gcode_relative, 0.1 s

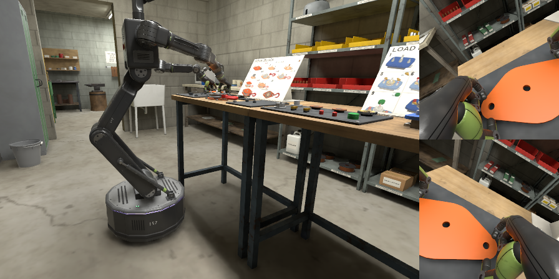R 628 122 874, -4 20 -98, 99 15 -1, 23, tips 15 20 106, 17 73 107, 6 44 64, -10 41 57, -22 41 52. L 602 297 873, 3 -21 -98, -99 -15 0, 22, tips 15 -22 107, 17 -72 108, 6 -44 63, -10 -41 57, -21 -41 52. Base. Camera -160 -1466 996, 38 89 -26, 92 -39 1

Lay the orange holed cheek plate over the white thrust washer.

T1 G91 G1 X-0.7 Y-0.7 Z16.1 A0.0 B0.0 C0.0 S8.2
T2 G91 G1 X-0.3 Y-0.1 Z16.0 A0.0 B0.0 C0.0 S6.4
